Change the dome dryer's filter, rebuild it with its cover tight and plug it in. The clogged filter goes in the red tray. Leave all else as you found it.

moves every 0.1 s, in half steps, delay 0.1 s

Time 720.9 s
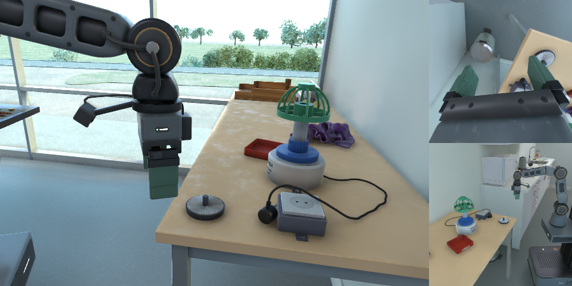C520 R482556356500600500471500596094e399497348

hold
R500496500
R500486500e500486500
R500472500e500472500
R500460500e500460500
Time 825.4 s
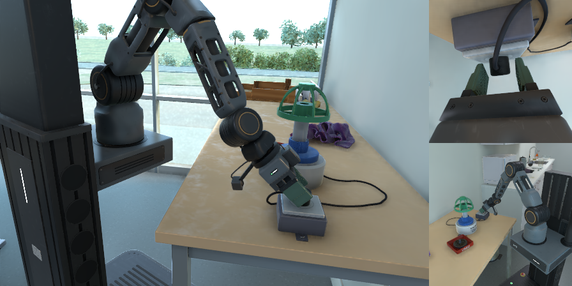C520 R553579393572569489514500599052e476479433

R466452504
R462432506
R462418506
R466412506
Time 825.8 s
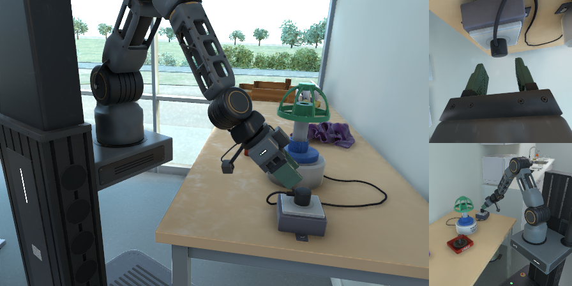C520 R547568394572569489514500599052e469473436

R470416505
R478432502
R486454501
R494476501500500500500
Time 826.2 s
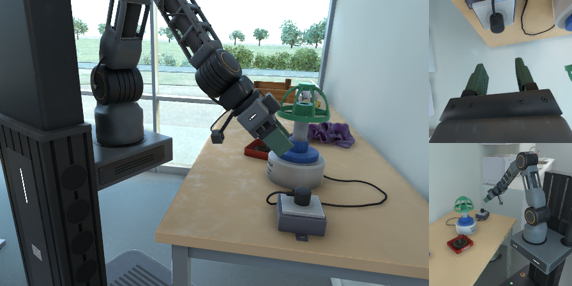C520 R541551395572569489515500599052e457464446

R498490500
hold
hold
hold
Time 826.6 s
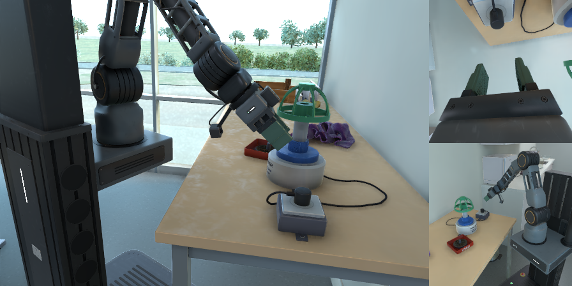C520 R540550395572569489514500599052e456464446

hold
hold
hold
hold
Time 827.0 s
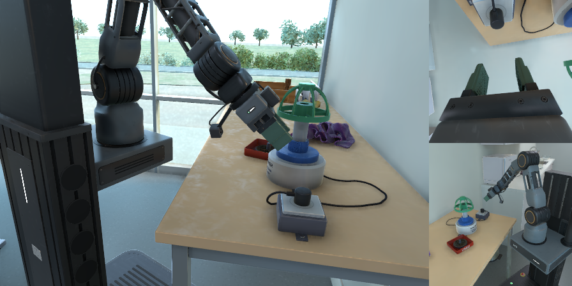C520 R540550395572569489514500599052e456464446

hold
hold
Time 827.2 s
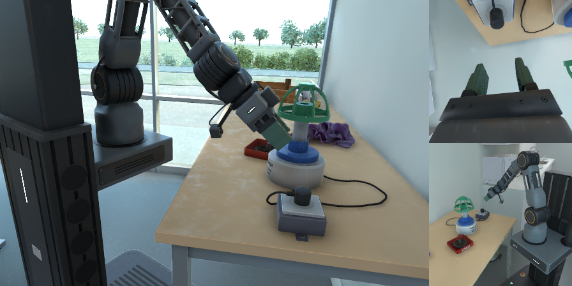C520 R540550395572569489514500599052e456464446

hold
hold
hold
hold
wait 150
done
